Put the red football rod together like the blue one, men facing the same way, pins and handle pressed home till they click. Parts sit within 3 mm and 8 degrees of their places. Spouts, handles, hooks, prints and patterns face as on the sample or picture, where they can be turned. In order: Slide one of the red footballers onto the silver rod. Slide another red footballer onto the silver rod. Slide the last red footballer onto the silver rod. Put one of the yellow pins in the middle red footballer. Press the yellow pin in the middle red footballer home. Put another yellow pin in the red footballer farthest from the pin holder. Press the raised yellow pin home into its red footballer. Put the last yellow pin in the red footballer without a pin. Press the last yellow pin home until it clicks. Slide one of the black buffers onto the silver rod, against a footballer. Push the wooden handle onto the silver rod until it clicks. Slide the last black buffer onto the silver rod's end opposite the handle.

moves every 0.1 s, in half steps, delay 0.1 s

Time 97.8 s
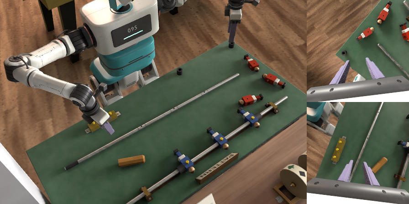C550 R433765434514598514572500431040e359699462 L577759561500600500491500400058e565720630

R489510492500510498500e490516503 L503504478500498500500e511510479
R489510492502508498500e490520501 L503502478500498500500e509496483
R487510490502508500500e490514503 L503498476500496500500
R489510490500510500500e490512503 L503502478
R489510492500510498500 L503506480500498500500
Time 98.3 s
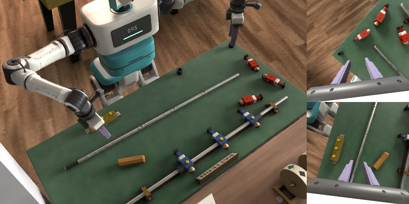C550 R430768432516598514565500424040e355704462 L578760555500600500493500400058e569725622

R489510492500508498500 L501502478498496500500e509500483
R486514488500512498500 L504504462498494500500e513500468
R476520482502518498500 L512510421500490500500e525508427
R474522482502518498500 L515516385500484500500e528508391
R485514490502510500500e489508506 L515518373500482498500e520490388
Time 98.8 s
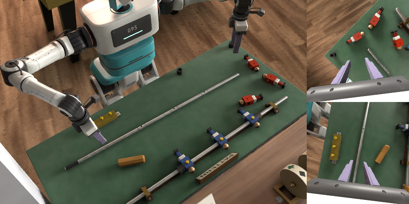C550 R425772428520597513555500416040e352706464 L580762541499600500500500400058e572726612

Re500500500 L514520375500482498500e511472395
Re502500498 L516518375498482498500e501470395
L517516373496482497500e492484388
L517518373498482500500e481494382
L514526377498482500500e471500381
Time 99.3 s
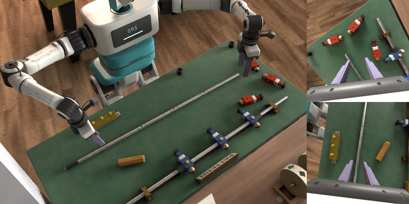C550 R424773428520597513553500415040e351708464 L584766506500600501518501402058e574721580

L513544387496484497500e465506392
L511560411496488497500e467512420
L508560449
L503548480498498500500
L503526496
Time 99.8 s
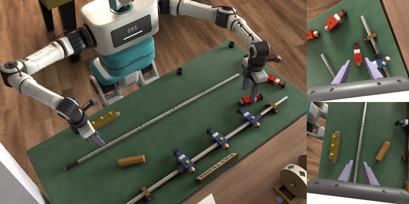C550 R424773428520597513553501415040e351707464 L587779483500600501528501404058e566723554

L500508500
hold
hold
L502526500
L502550502
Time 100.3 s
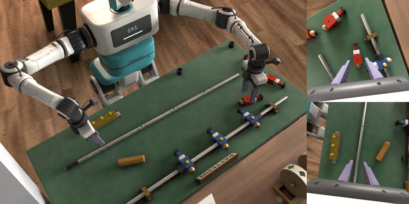C550 R424773428520597513553500415040e351708464 L587781483500600500528500404058e566725554

L502552502
L502538500500500500460
L500520500500502500460
L500506500498502500460
L500500500500500500460
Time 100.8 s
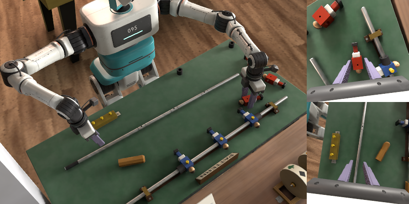C550 R424773428520597513553500415040e351708464 L588792483500600500527500404034e566730556

L500500500500498500465
hold
L500494502
L500470502
L498440500500502500500
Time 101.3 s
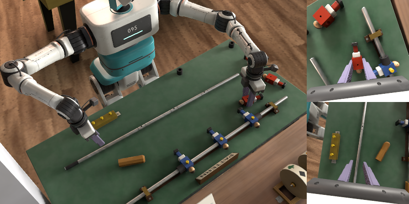C550 R424773428520597513553501415040e351708464 L588791484500600500528500404035e567730556

L488410500500508500500
L471398502500518500500e500452500
L434432507502544500500e504470513
R500500500 L397478511502568500500e509498520
L381504511502576500500e506512513
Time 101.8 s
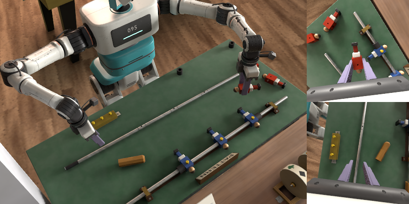C550 R424773428520597513553501415040e351707464 L577771484501600499503499400035e567721557

L379506511502578502500e502514502
L377508510502580502500e499506496
Re500496502 L377508510502580502500e496488489
L377508512502580502500e489488478
L379508513502580502500e484502469
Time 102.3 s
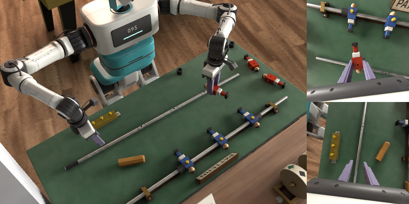C550 R424773428520597513553500415040e351707464 L544772488501600500434501425035e568721557

L377508510500578502500e481504465
L379508511500578502500
L379506511500578500500
L379506511502578500500e460498444
L381506511502578502500e452478442
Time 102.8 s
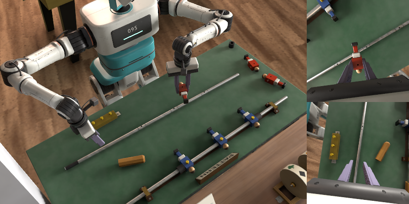C550 R424773428520597513553501415040e351707464 L510774490501600500400501492035e561722546

L381506509500578502500e448478444
L381506511500578502500e438492440
L381506511500578502500
L381508511500578502500
L387518510500572500500
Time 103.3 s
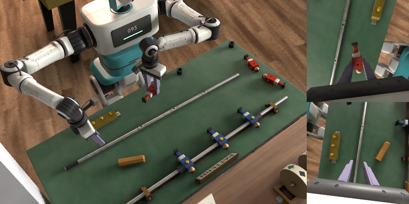C550 R424773428520597513553500415040e351707464 L477776493500600500422500563035e545719529

L422548507500550500500
L461574504500526502500
L488568500
L498546500498502502500
L500522500
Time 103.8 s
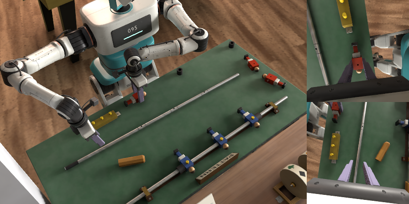C550 R424773428520597513553501415040e351707464 L462790495500600500447500585035e532726521

hold
hold
L502500500500500500515
hold
hold
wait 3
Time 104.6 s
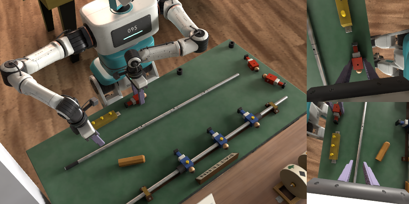C550 R424773428520597513553500415040e351707464 L462792495500600500447500585050e532727521

L500498500
L500482500
R501500504498500500518 L500464500
R513500522498500502500 L500460500
R526502546497500504500 L500462500
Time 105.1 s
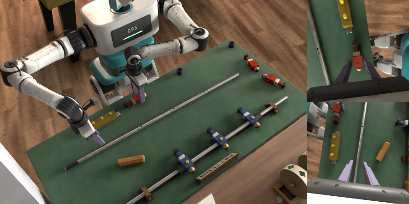C550 R425773429520597512553500415040e351707465 L462787495500600499447501585050e532725521

R538504572497500506500 L503458496
R545504592495500507500 L510452489500500502490e509468505
R550504598495500509500 L537462467497500508500e536482519
R554504601495500509500 L565478441492500513500
R556506601495500509500 L579494429489500517500
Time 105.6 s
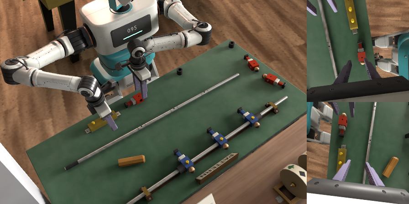C550 R436774451513599507553499415058e354704464 L468776489496600498447500585046e535719523

R554506603497500508500 L581502427489500519500
R552504603497500508500e585446482 L579506429489500517500
R552506603497500510500e603442485 L572512434490498515500
R552510601497500508500e616446493 L551522455491498509500
R547516592497500506500e617456501 L528528476495500505500
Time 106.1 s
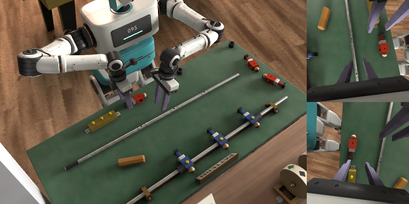C550 R452776482503600501553499415058e382687458 L490778470480597488447500585040e551727534

R533524565499500504500 L510518489498500502500
R519528535502500502500
R510518514 L498502500
R503506505
hold
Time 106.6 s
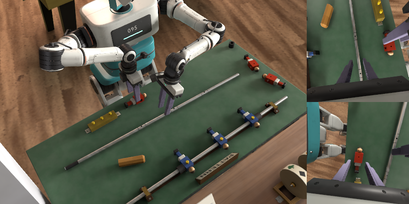C550 R457781492500600500553500415058e397684458 L491781469479597487447500585040e551729535

R500500500500500500500
hold
R502504498 L500504502
R502524498 L498524502
R500546498500498500500 L498546502
R498548498 L498548500
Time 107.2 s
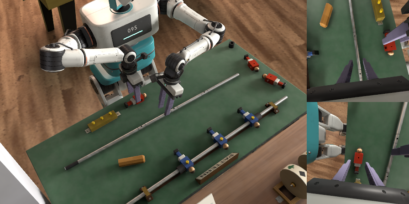C550 R457783492500600500553500415058e398685457 L491783469479597487447500585040e551730535

R500538500500500500460 L500540500500502500460
R500520500500500500460 L500522500
R500506500500500500460
hold
R500500500500500500460
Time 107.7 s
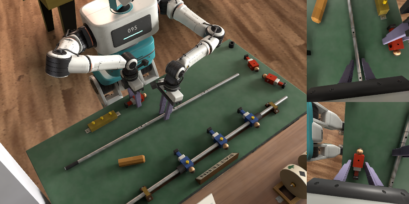C550 R457792492500600500553500415043e401689456 L491791469479597487448500585020e551735536

R500500500500500500490
R500494500500500500490 L500498500
R500470500500500500490e488480510 L500492500500500502500
R497446495500502500500 L502488500498500502500
R479432477500512500500 L506486503
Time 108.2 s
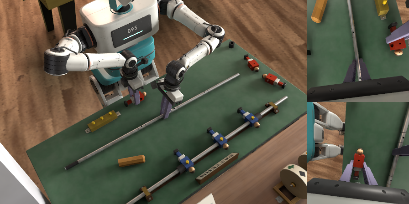C550 R457787491500600500553500415034e400687457 L491791469478597487448500585015e551735536

R456432453500524500500 L511490508498500502500
R433458432500536500500 L511494508
R419486417498544502500e380526517 L509498507
R416498411498548502500e384546519 L506500503
R416500409498548502500e390572518 L502500500500498502500
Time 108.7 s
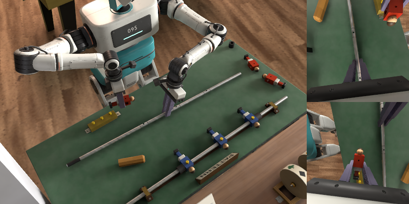C550 R439775472501600500520500402034e366691461 L494790471478597486448500585015e554735539

R412502408500548502500e402588522 L500498500
R413502406500550502500e417574530
R413500406497550504500
R415500407497548504500
R413500406497548504500
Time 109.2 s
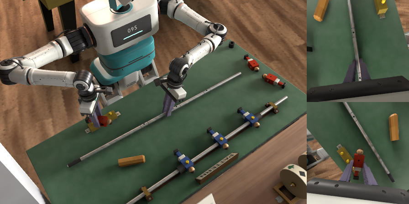C550 R416775447501600500474501403034e344711470 L494790471478596486447500585015e554735539

R413500406498548502500
R413500406498548502500
R413500406497548504500
R413500406497548504500
R414500409497548504500
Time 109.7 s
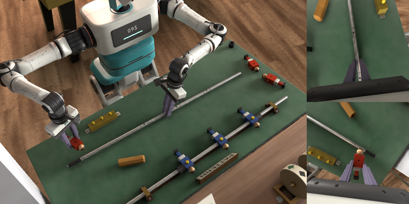C550 R394775424501600500438501422034e338717474 L494790471478596486447500585015e554735539

R422508414497546504500
R434518426497540504500
R462540454496526501500
R492558483496512501500
R506558499
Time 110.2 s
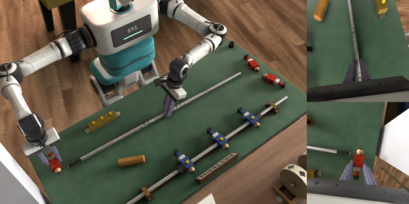C550 R379784407500600500415499448034e340717472 L494790471478596486447500585015e554735539

R510548503
R506528503500500500500
hold
hold
hold
R514500504
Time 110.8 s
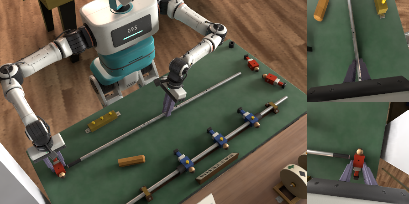C550 R380791408499600499415499448034e340718472 L494790471478596486447500585015e554735539

R525500508
R525500510
R517498509
R509498505
hold
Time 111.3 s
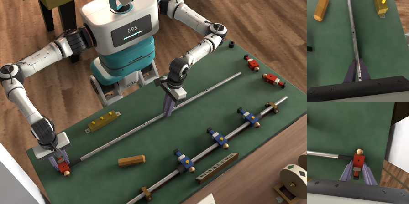C550 R385791409499600499415499448034e341718471 L494790471478596486447500585015e554735539

hold
hold
R522500515
R548500531
R571500543
